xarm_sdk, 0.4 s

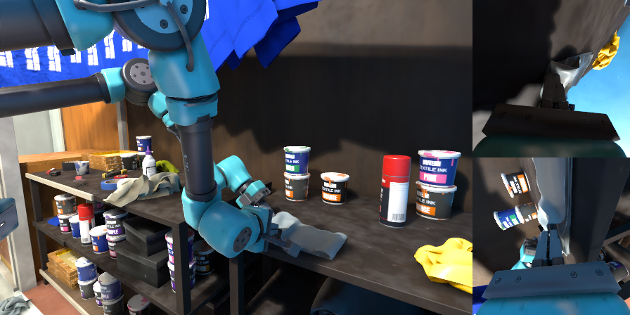R 739 -10 733, 79 51 -34, -28 -19 -94, 2. L 795 90 717, 39 -63 -67, 37 -56 74, 0. Camera 437 -517 999, 38 91 -14, 92 -39 -2
right.set_servo_cartesian([738.5, -9.5, 732.5, -110.0, -0.4, -57.3])
right.set_gripper_position(17)
left.set_servo_cartesian([794.9, 89.7, 716.6, 132.3, 0.5, 32.4])
left.set_gripper_position(0)

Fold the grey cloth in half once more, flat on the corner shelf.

right.set_servo_cartesian([738.5, -9.5, 732.7, -110.0, -0.3, -57.4])
right.set_gripper_position(408)
left.set_servo_cartesian([794.8, 89.3, 714.7, 132.4, 0.5, 32.4])
